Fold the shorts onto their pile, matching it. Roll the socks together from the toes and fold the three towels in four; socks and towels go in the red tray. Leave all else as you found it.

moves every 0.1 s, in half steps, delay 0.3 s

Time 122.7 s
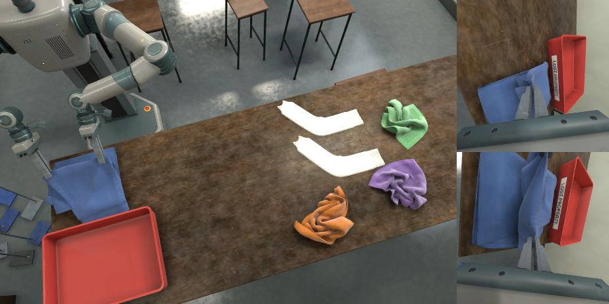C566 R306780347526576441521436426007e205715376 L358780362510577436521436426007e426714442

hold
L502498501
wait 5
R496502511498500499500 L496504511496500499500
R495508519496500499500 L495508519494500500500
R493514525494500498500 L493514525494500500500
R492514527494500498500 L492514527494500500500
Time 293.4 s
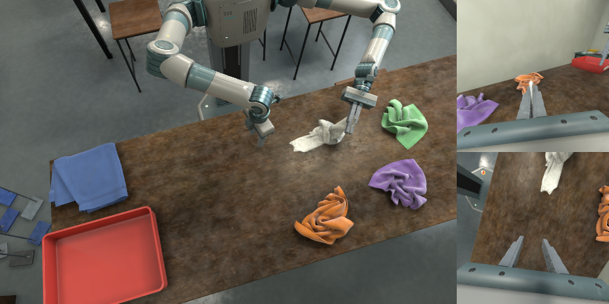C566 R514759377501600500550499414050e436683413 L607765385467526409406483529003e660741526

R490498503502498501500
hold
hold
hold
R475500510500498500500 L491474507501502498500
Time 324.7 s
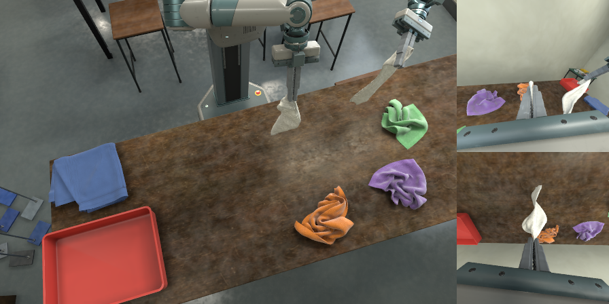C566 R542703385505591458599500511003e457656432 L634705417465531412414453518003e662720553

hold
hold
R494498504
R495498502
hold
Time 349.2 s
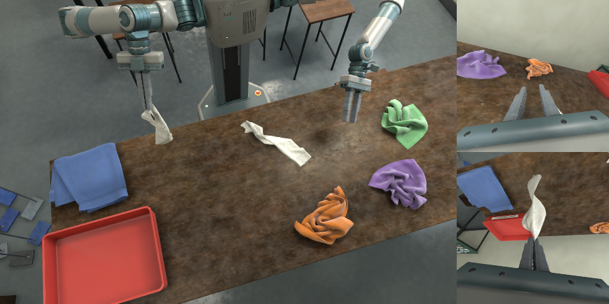C566 R428702378498579439600501497003e360683455 L609763397486550414414451485034e661714528

R588494534503488499500e544462481 L504480512
R586496533503486499500e547464479 L504482512497504497500
R587494531503486499500e548462480 L505480510497504497503
R587494531502486501500 L505480510
R586494533504486501500 L504480512498502499500
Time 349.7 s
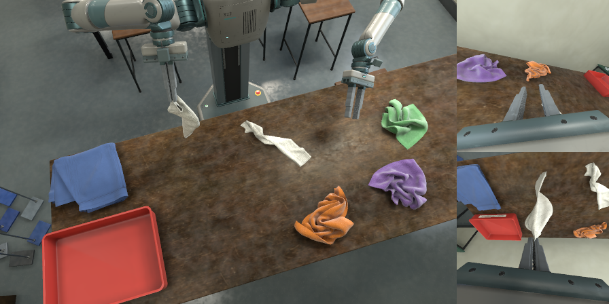C566 R446701384503581441600500506003e369674452 L611760399485548413413451489034e661714532

R586496533504486501500 L502480511496502499500
R586496533504488500500e558466482 L504480512496504499500
R586496533503488499500e560466484 L503480510496504499500
R586494533503488499500e560468484 L505480510
R586492533503486499500e562472483 L502480511496504499500
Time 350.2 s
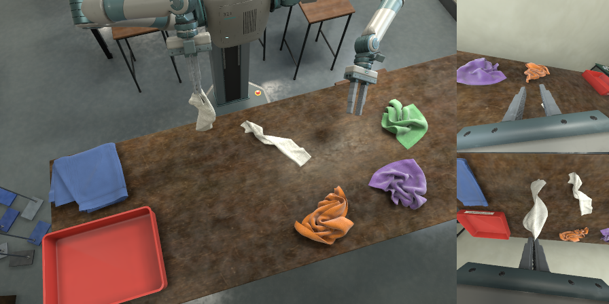C566 R466701391508582443599501516003e381665447 L612756401484546413412453491037e661713536

R586494533503486499500e564474484 L502480511e499490513
R584494532503486499500e564474484 L502482511497504497500
R584494532503486499500e566476485 L503478510
R584494532504488500500e568478485 L502480511496504499500
R584496532504488500500e570480486 L502480511
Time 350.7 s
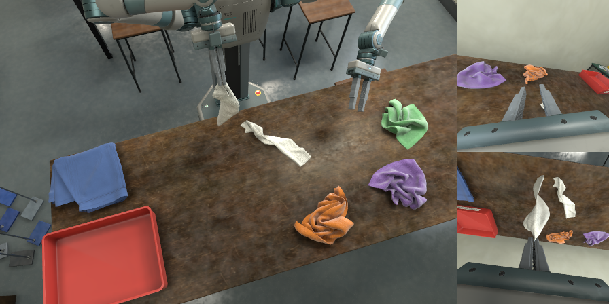C566 R488700399514584447596501527003e395658444 L613752403481544412412454496037e662713540

R581498534502486501500e567484487 L504482512496504499500e501510513
R576500536502484501500e560486489 L502482511497504497500
R572504536502484501500e557490490 L501484513495504496500
R569504537503484499500e556492489 L499482513
R569504537503484499500e557494490 L499484515494502498500
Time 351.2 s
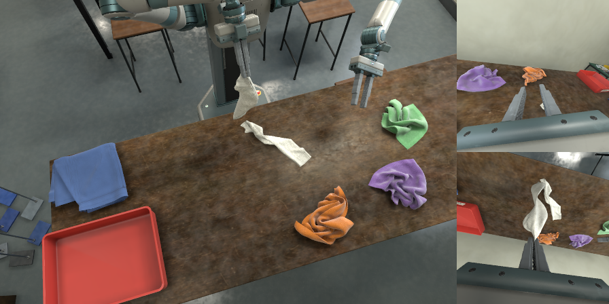C566 R508699406519585451593500536003e410652442 L614747405480542412411455499037e662712543

R571504538502482501500e559494491 L501484513496502499503
R571504538502484501500e563494492 L501484513494504498500
R572502536502484501500e563496492 L501482513
R572502536502484501500e562498494 L501484513497504497500
R570504536502484501500e562500494 L501484513497504497500
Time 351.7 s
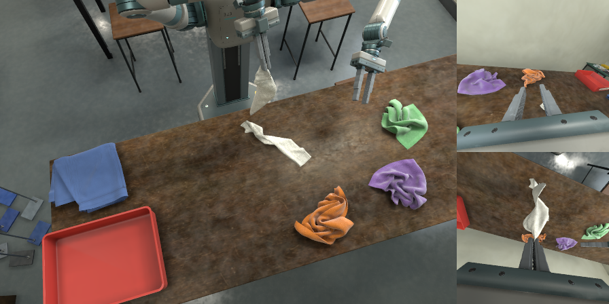C566 R524700414524586455588500548003e423649440 L615744408479540411410456502040e662715547

R569504537502484501500e564500495 L499484513494504498500
R569504537502484501500e564502495 L499484513494504498500e501516513
R571504538502484501500e565504497 L499484515
R571502538502484501500e565506499 L501484515496504499500
R571502538502482501500e566506500 L501484515495504496500
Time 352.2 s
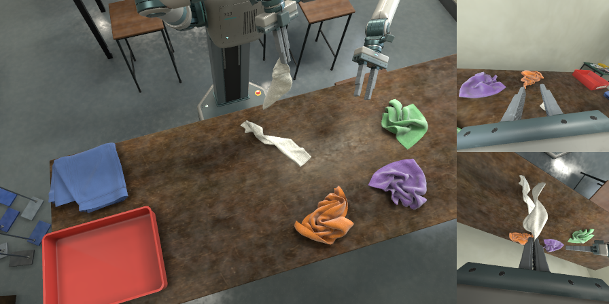C566 R541701422528587460581501558003e438648440 L616741411477537410409458506040e662716551

R565502536503484499500e562506500 L499484513
R544502525503490499500 L499488508496502499500
hold
hold
hold
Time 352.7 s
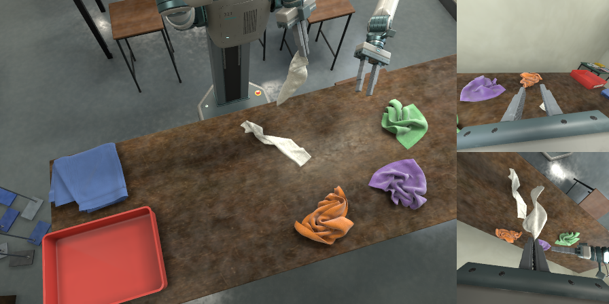C566 R558702430532588465573500568003e452649440 L617738414475535410409460510040e662719555

hold
R497498501500498500500
R499498502 L497498503
hold
hold
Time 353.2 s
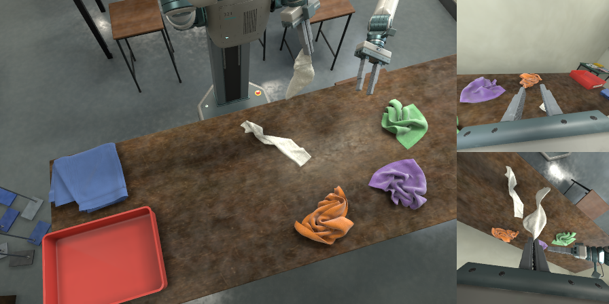C566 R561702431533588466572500569003e454649440 L617737414474534409409460511040e662719555

hold
hold
hold
hold
hold
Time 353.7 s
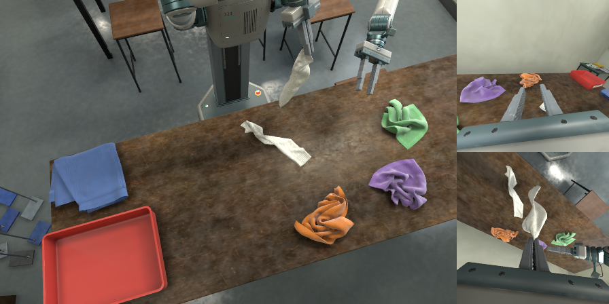C566 R561702431533588467572500570003e455649440 L617738414474534409409460511040e662719555

hold
hold
hold
hold
hold
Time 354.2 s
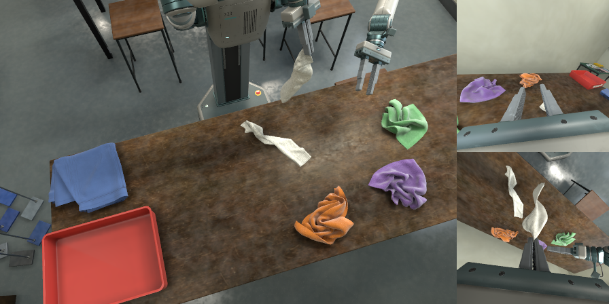C566 R561702431533588467572500570003e455649440 L617738414474534409409460511040e662719555

hold
hold
hold
hold
hold
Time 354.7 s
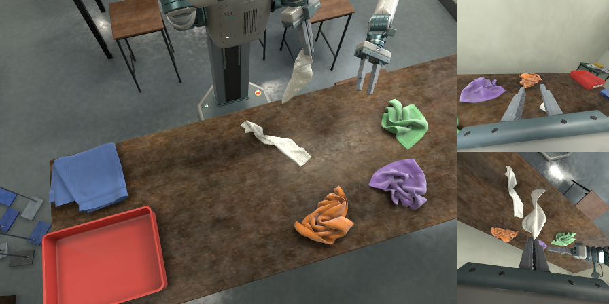C566 R561702431533588467572500570003e455649440 L617738414474534409409460511040e662719555

hold
hold
hold
hold
hold
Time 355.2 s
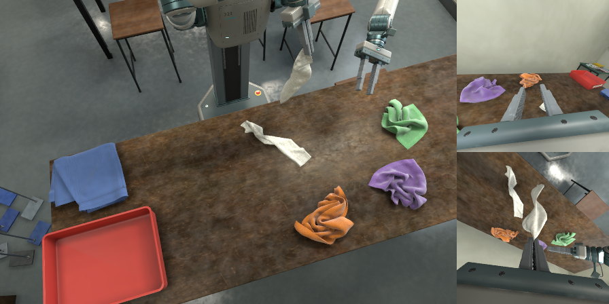C566 R561702431533588467572500570003e455649440 L617738414474534409409460511040e662719555

hold
hold
hold
hold
hold
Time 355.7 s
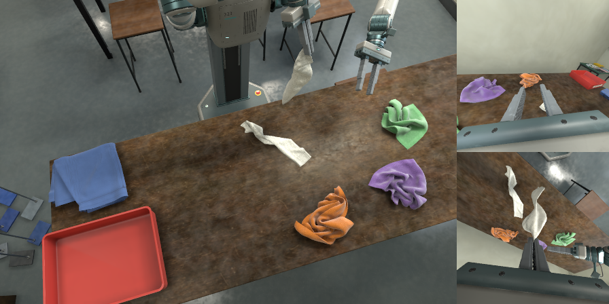C566 R561702431533588467572500570003e455649440 L617738414474534409409460511040e662719555

hold
hold
hold
R511518498
R526538495501498503500
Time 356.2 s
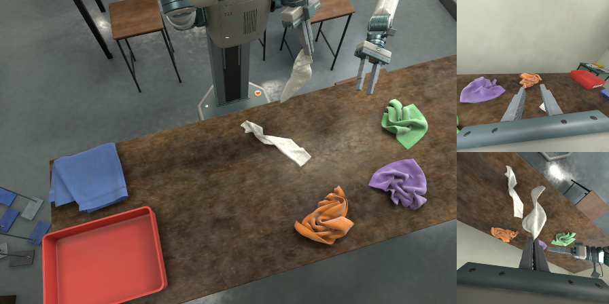C566 R561702431533588467572500570003e455649440 L617738414474534409409460511040e662719555

R536552490
R540554490503496503500
R538552489
R534552490502496501500
R514550486502496501500e522526483
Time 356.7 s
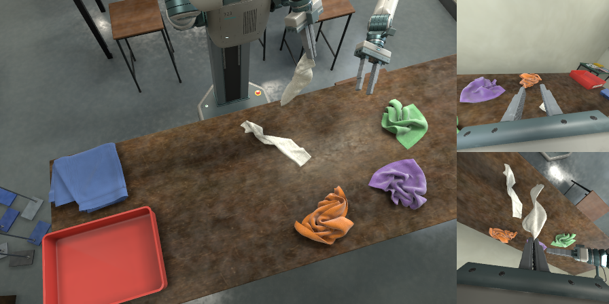C566 R565708430532589467571500570003e459652438 L617737414474534409409460511040e662719555

R495550481502498501500
R480548475
R475548475502500501500
R473546475
R475546475
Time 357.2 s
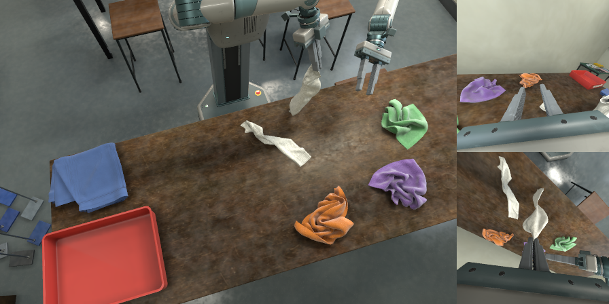C566 R571720427531590470569500572003e465658434 L617738414474534409409460511040e662719555

R477546476501500503500
R476548478
R477548476501500503500
R475548475502500501500
R478548472502500501500e491526479
